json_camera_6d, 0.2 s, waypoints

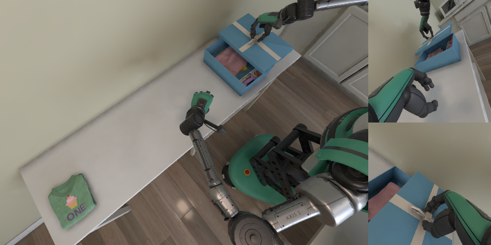R 346 -406 787, -1 33 94, -62 -74 26, 19, tips 16 30 124, 24 64 125, 7 64 125, -10 43 56, -22 41 51. L 96 -77 736, 11 5 99, -35 94 0, 30, tips 15 -24 124, 24 -69 126, 6 -69 125, -10 -40 66, -21 -39 60. Base. Camera 759, 1 -34 -94
{"right": {"position": [0.346, -0.406, 0.787], "rotation": [-0.783, 0.585, -0.211, -0.622, -0.740, 0.256], "gripper": 0.019, "thumb": [0.016, 0.030, 0.124], "index": [0.024, 0.064, 0.125], "middle": [0.007, 0.064, 0.125], "ring": [-0.010, 0.043, 0.056], "little": [-0.022, 0.041, 0.051]}, "left": {"position": [0.096, -0.077, 0.736], "rotation": [0.929, 0.350, -0.122, -0.353, 0.936, -0.004], "gripper": 0.030, "thumb": [0.015, -0.024, 0.124], "index": [0.024, -0.069, 0.126], "middle": [0.006, -0.069, 0.125], "ring": [-0.010, -0.040, 0.066], "little": [-0.021, -0.039, 0.060]}, "base": [0.000, 0.000, 0.000]}

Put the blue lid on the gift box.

{"right": {"position": [0.306, -0.378, 0.777], "rotation": [-0.766, 0.606, -0.214, -0.643, -0.722, 0.255], "gripper": 0.004, "thumb": [0.017, 0.051, 0.117], "index": [0.023, 0.053, 0.122], "middle": [0.006, 0.054, 0.121], "ring": [-0.010, 0.043, 0.056], "little": [-0.021, 0.041, 0.051]}, "left": {"position": [0.097, -0.076, 0.736], "rotation": [0.929, 0.347, -0.128, -0.351, 0.936, -0.009], "gripper": 0.029, "thumb": [0.015, -0.024, 0.124], "index": [0.024, -0.069, 0.126], "middle": [0.006, -0.069, 0.125], "ring": [-0.010, -0.040, 0.066], "little": [-0.021, -0.039, 0.060]}, "base": [0.000, -0.001, 0.000]}
